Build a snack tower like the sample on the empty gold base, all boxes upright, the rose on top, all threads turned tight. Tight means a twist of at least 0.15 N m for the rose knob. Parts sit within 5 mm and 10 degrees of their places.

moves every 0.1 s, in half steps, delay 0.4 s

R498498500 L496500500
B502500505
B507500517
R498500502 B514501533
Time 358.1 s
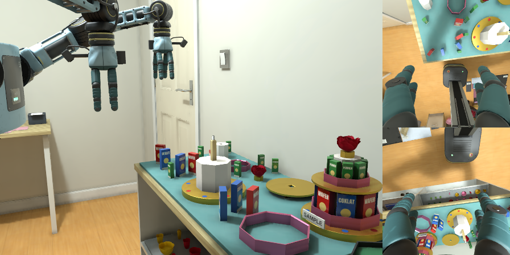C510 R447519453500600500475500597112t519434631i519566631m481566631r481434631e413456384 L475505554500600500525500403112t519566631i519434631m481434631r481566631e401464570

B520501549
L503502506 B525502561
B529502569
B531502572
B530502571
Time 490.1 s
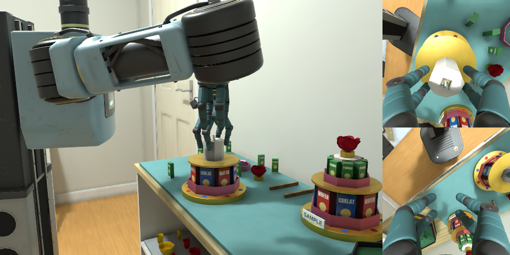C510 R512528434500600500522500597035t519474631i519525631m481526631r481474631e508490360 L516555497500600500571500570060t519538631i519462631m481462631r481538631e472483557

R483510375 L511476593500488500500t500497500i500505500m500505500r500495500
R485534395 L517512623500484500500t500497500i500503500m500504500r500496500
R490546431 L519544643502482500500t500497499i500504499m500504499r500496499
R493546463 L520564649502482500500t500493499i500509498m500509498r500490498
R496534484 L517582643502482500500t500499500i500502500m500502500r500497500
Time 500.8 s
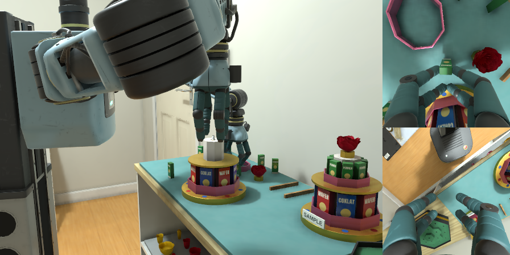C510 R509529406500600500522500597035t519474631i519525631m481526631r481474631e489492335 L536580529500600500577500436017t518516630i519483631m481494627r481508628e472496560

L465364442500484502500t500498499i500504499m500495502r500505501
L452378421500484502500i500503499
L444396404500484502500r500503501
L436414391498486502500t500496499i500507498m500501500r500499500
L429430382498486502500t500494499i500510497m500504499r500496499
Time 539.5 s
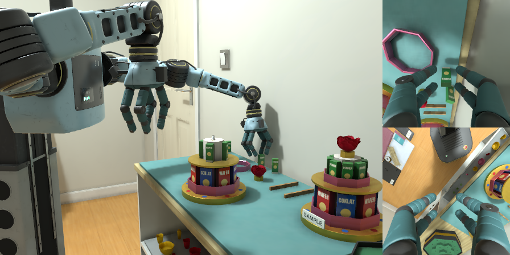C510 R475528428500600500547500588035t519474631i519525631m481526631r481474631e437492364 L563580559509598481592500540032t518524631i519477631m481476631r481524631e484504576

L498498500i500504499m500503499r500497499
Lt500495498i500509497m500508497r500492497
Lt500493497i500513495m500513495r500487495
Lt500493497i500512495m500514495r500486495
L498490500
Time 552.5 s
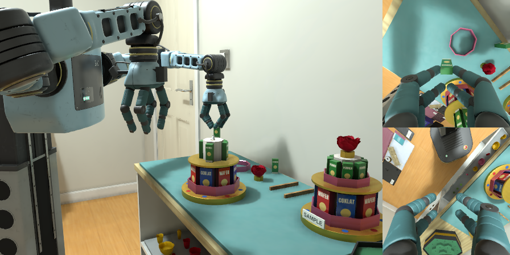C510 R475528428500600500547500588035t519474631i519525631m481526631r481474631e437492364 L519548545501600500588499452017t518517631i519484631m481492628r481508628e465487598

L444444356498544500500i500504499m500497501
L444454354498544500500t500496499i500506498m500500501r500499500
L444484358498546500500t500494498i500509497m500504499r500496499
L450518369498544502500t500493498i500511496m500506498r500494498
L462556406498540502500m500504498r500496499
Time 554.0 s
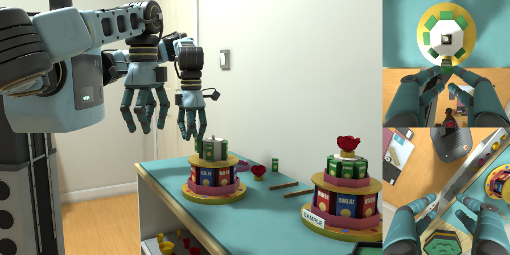C510 R475528428500600500547500588035t519474631i519525631m481526631r481474631e437492364 L499548490500600500538500407018t518517631i519483631m481489629r481511629e487480564

hold
L499500504t500496499i500507498m500501500r500499500
hold
hold
Li500506498
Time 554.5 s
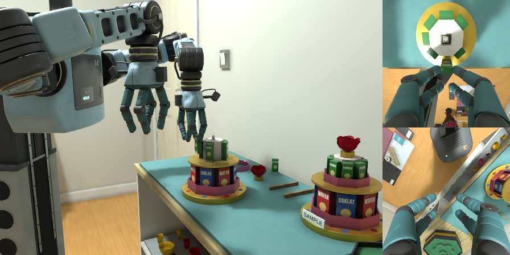C510 R475528428500600500547500588035t519474631i519525631m481526631r481474631e437492364 L499548490500600500538500407018t518518631i519483631m481488630r481512630e487480564

Lm500499500r500501500
Lt500497499i500505498
Lm500498500r500502500
L498504500500498500500r500501500
L496514499502496500500t500496499i500507498m500501500r500499500
L498524498t500494498i500509497m500503499r500497499
L500528500502496500500i500510497m500504499r500496499
L502526502i500509497
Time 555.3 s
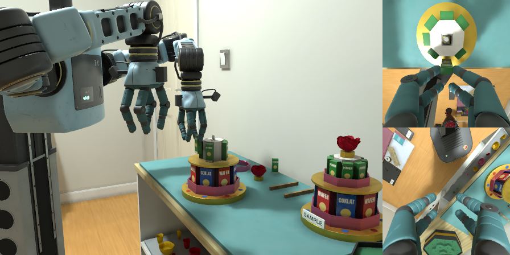C510 R475528428500600500547500588035t519474631i519525631m481526631r481474631e437492364 L499548490500600500538500407018t518518631i519483631m481487630r481513630e487480564

L500520502
Lt500497499i500504499m500499500r500501500
L498506502t500501500i500499500
Lt500502500i500498500m500497500r500504500
Lt500504500i500496500m500495501r500505501
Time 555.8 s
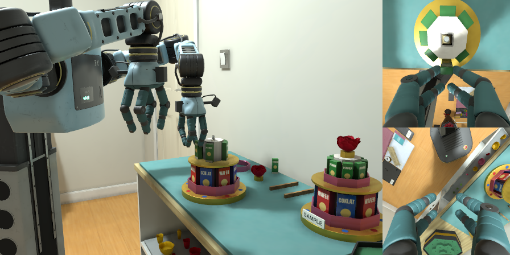C510 R475528428500600500547500588035t519474631i519525631m481526631r481474631e437492364 L500553490500600501540501408017t518517631i519484631m481491629r481509629e488482563

Lt500508500i500492500m500489501r500511501
Lt500506500i500493500m500489502r500511502
Lt500503500i500496500m500491501r500509501
Lm500494501
L492500499500502498500r500503501
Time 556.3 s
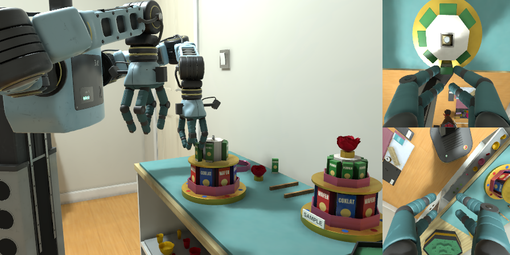C510 R475528428500600500547500588035t519474631i519525631m481526631r481474631e437492364 L500554490500600501540501408024t518521631i519480631m481487629r481513629e488482563

L481502496500502496500
L469506492501502490500
L459510491503502488500r500501500
L456516499504502485500
L460522517506500483500
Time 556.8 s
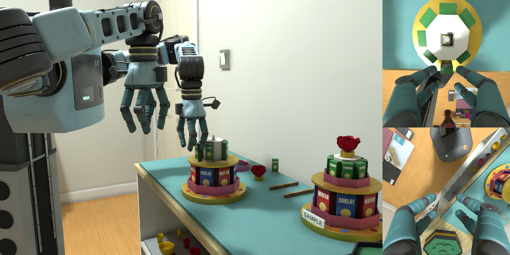C510 R475528428500600500547500588035t519474631i519525631m481526631r481474631e437492364 L499554489500600501540501408034t518525631i519475631m481476631r481524631e488482563

L475522529506500485500
L494518535
L510512529
L519506524
L522502517
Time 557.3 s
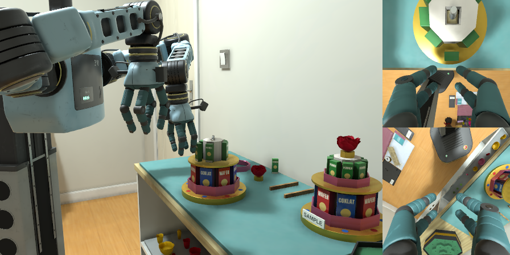C510 R474528428500600500547500588035t519474631i519525631m481526631r481474631e437492364 L492557489510599504539500408034t518525631i519475631m481475631r481525631e488481561

L522500513
L519500510
L513500506
L509498505
hold
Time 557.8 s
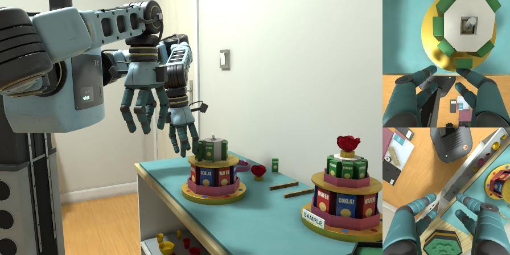C510 R475528428500600500547500588035t519474631i519525631m481526631r481474631e437492364 L495559494512599505539500408034t518525631i519475631m481475631r481525631e487481564

hold
hold
hold
L490494497500500498500
L483486494
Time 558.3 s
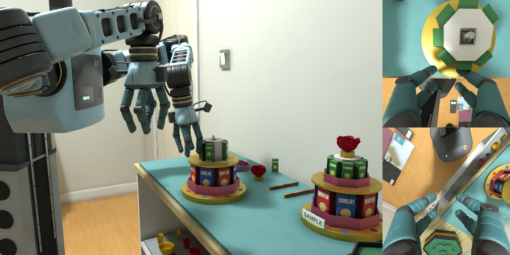C510 R475528428500600500547500588035t519474631i519525631m481526631r481474631e437492364 L497559495512599505539500408034t518525631i519475631m481475631r481525631e487482566

L473462491500500500500e495476495
L471440490499500504500e490468501
L477432493
L485442496499500504500
L494458499
L498470500
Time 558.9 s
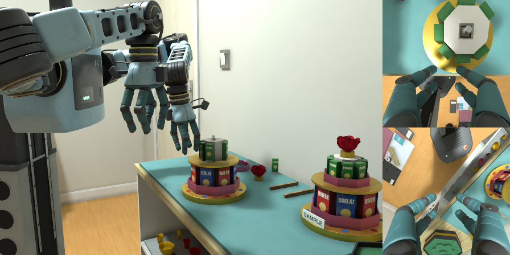C510 R475528428500600500547500588035t519474631i519525631m481526631r481474631e437492364 L494554494512599505539500408034t518525631i519475631m481475631r481525631e486479565

hold
hold
hold
hold
B500500499
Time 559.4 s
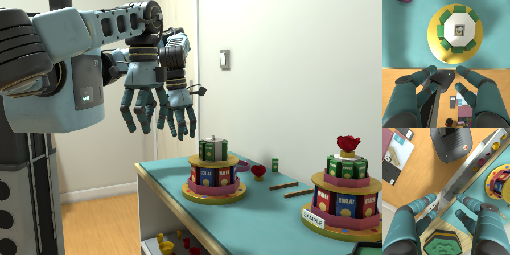C510 R475528428500600500547500588035t519474631i519525631m481526631r481474631e437492364 L493546493511599504539500408034t518525631i519475631m481475631r481525631e485476566

B500500490
B499500473
B498500454
B497500442
B497500437
B497500440
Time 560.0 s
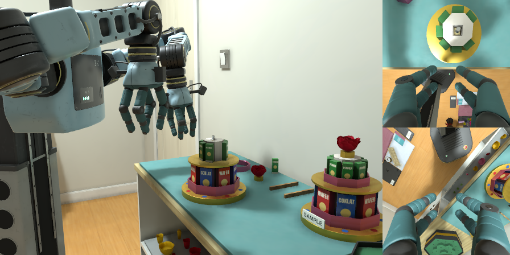C510 R473528426500600500549500587035t519474631i519525631m481526631r481474631e433492363 L493546491511599504536500407034t518525631i519475631m481475631r481525631e487475563

B498500450
B499500466
hold
hold
hold
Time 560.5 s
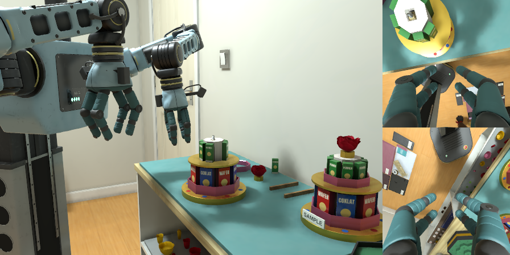C510 R458528413500600500565500576035t519474631i519525631m481526631r481474631e410492359 L490545473511599502518500402034t518525631i519475631m481475631r481525631e497475547

hold
hold
L498498502
L505488505500498500500
L514478514500496500500
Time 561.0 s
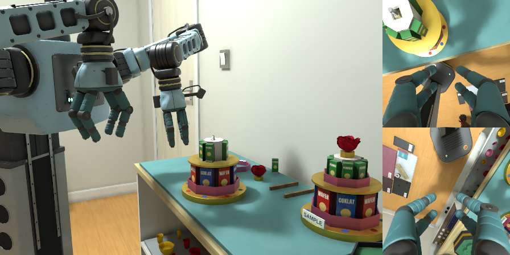C510 R455528411500600500568500573035t519474631i519525631m481526631r481474631e402492359 L490546469511599502514500401034t518525631i519475631m481475631r481525631e500475541

L536470530500486498500
L558470547500476498500
L585478566502464498500
L602490580502456498500
L614500591501452496500
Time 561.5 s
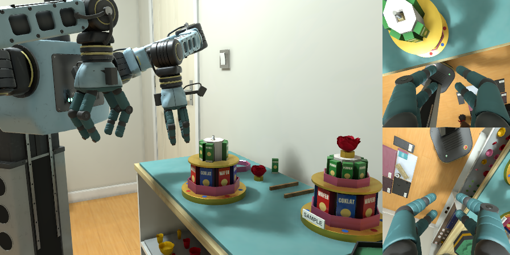C510 R455529411500600500568500573035t519474631i519525631m481526631r481474631e402492359 L492543471511599502516500401034t518525631i519475631m481475631r481525631e500475544

L618508594501450496500
L619514596503450496500e485518558
L618518594503450496500
L620520594503450496500
L620520594503450496500
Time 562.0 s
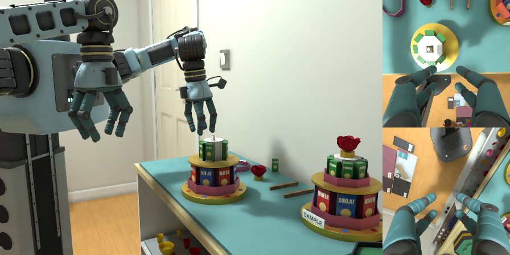C510 R455528411500600500568500573035t519474631i519525631m481526631r481474631e402492359 L511541486512599505543500410034t518525631i519475631m481475631r481525631e497478559

L620520594503450496500
L620522594505450495500
L618524594505450495500
L618530592505450495500
L616540591505450495500e517520472
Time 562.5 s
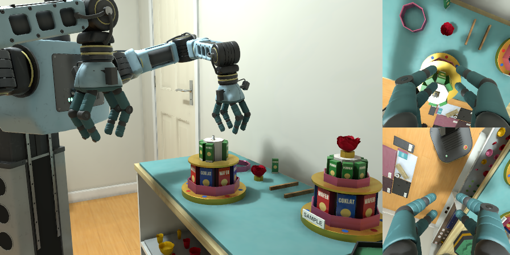C510 R455528411500600500568500573035t519474631i519525631m481526631r481474631e402492359 L535545505510599511571500430034t518525631i519475631m481475631r481525631e495482567

L613552587505450495500e523524457
L605570582505450495500
L596584573505450495500
L571594556503456496500
L549592538503464496500
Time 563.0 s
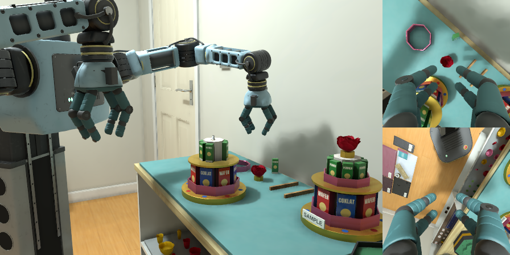C510 R455528411500600500568500573035t519474631i519525631m481526631r481474631e402492359 L557550522507598516590501456034t518525631i519475631m481475631r481525631e497485566

L527578521503476496500
L513560510
L504538503
hold
hold
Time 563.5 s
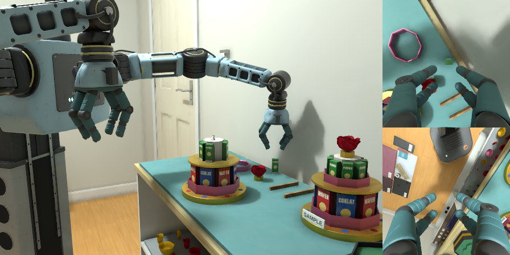C510 R455528411500600500568500573035t519474631i519525631m481526631r481474631e402492359 L573567535502598520599501485034t518525631i519475631m481475631r481525631e502495554

hold
hold
hold
hold
L496498499
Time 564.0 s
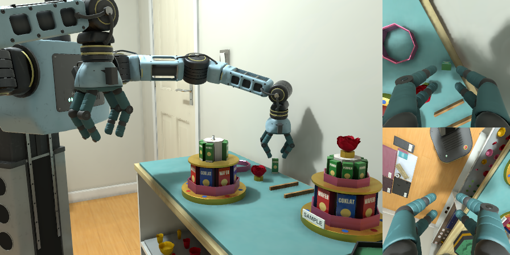C510 R455528411500600500568500573035t519474631i519525631m481526631r481474631e402492359 L574574535502598521599500489034t518525631i519475631m481475631r481525631e503499550

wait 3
L496512499498502500500
L496526499498504500500
L496538499
L496540500t500499500i500501500r500499500
L498534500t500496499i500507498m500505499r500494498
L496526500t500495500i500506500m500504500r500495500
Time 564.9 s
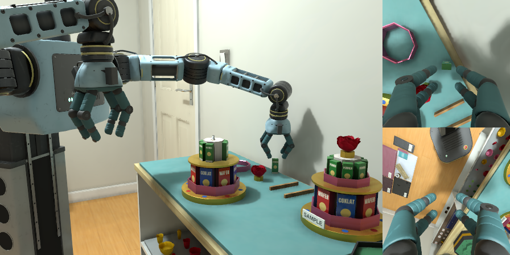C510 R455528411500600500568500573035t519474631i519525631m481526631r481474631e402492359 L574575535502598520599500488034t518525631i519475631m481475631r481525631e503500550

L498514500500502498500i500505500m500504500r500495500
Lt500496501i500504501m500504501r500497501
Lt500496500i500503500m500504500r500496500
L496500500500500500500t500499500i500501500m500501500r500499500
Lt500496498i500507497m500506498r500494498
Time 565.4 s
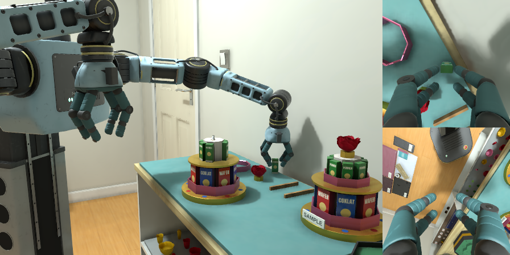C510 R455528411500600500568500573035t519474631i519525631m481526631r481474631e402492359 L574582535503598520599500487024t518521631i519481631m481479631r481521631e503504549

Lt500493497i500513495m500511496r500489496
L498498500t500490497i500516494m500514495r500486495
L498496500t500491497i500514495m500510496
L498488500t500491497i500514495
L494478499m500502499r500497499
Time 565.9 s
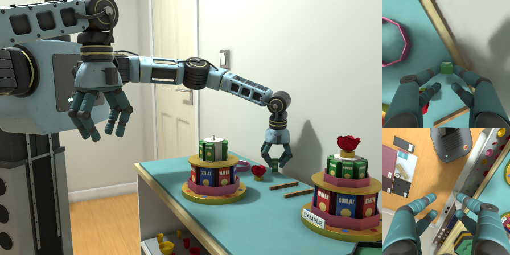C510 R455528411500600500568500573035t519474631i519525631m481526631r481474631e402492359 L574582535503598520599500486018t518518631i519483631m481484630r481516630e503504549

L482456484i500513496m500501500r500498500
L464436466t500492498r500499500
L445416444t500493498i500512496m500501500
L431406430500498500500m500501500r500500499
L424402421500488500500t500494498i500510496m500499500r500501500e490438517
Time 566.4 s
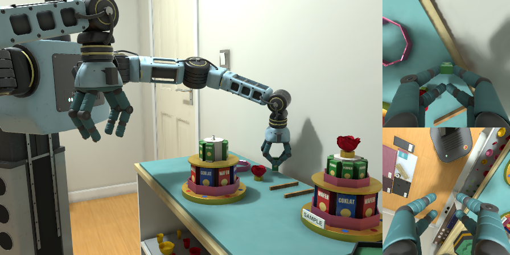C510 R455528411500600500568500573035t519474631i519525631m481526631r481474631e402492359 L573580535503598520599500486017t518517630i519484631m481493627r481506627e503503549

L419402415500480502500t500495499i500509497m500498501r500502501
L417404413500472502500i500508497m500497501r500502501
L417404413500468502500
L417404413500466502500r500502501
L417404413498466502500t500496499i500507498m500498501r500502501
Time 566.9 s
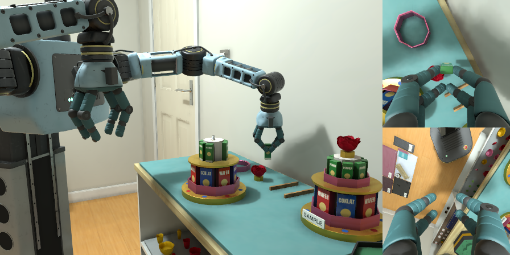C510 R455528411500600500568500573035t519474631i519525631m481526631r481474631e402492359 L561562521503598520600499491017t518517631i519484631m481492628r481508628e501490557

L415406412498466502500
L414410410498468502500i500506498
L410420406500468502500m500499500r500502500e496456450
L408438405500468502500m500498500
L410482406500468502500t500497499i500506498
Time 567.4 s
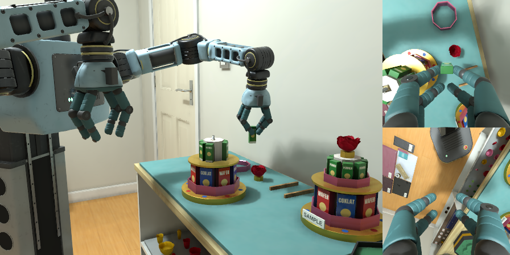C510 R455528411500600500568500573035t519474631i519525631m481526631r481474631e402492359 L547545505499598520599499511018t518518631i519484631m481489629r481510629e500483555

L419528415500470502500t500496499m500499500
L440568439500478502500t500495498i500508497m500502499r500498499
L461584462t500494498i500510497m500504499r500497499
L480578482i500510496r500496499
L489560493t500493498i500511496m500503499
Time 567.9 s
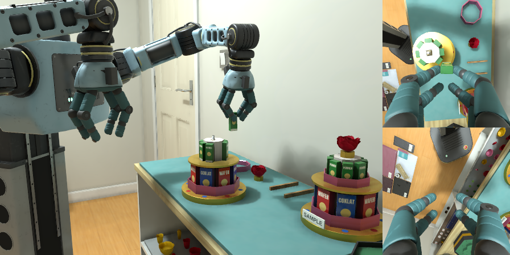C510 R455528411500600500568500573035t519474631i519525631m481526631r481474631e402492359 L529533486494598520595499532018t518518631i519484631m481487629r481512629e500475546

L494538499t500494498
Li500510497
Lt500495498i500509497m500499500r500501500
Lm500498501r500502501
Li500508497
